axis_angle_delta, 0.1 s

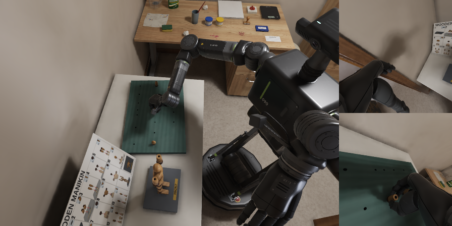R 455 -397 50, 2 -5 -100, 37 -93 6, 9, tips 15 32 124, 24 57 125, 6 56 125, -10 40 63, -21 39 57. L 434 263 527, 0 0 -100, -87 -50 0, 96, tips 15 12 123, 21 -106 124, 4 -106 125, -13 -107 122, -28 -104 102. Base. Camera 649 271 1050, -22 -51 -83, -91 41 -1

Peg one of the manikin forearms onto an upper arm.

right position: 0.0 0.0 0.5; gripper: 0.0; thumb: 0.1 1.7 -0.5; index: -0.2 -1.0 -0.3; middle: 0.0 -0.9 -0.3; ring: 0.0 0.0 -0.3; little: 0.1 0.1 -0.2
left position: 0.0 0.0 0.0
base: 0.0 0.0 0.0
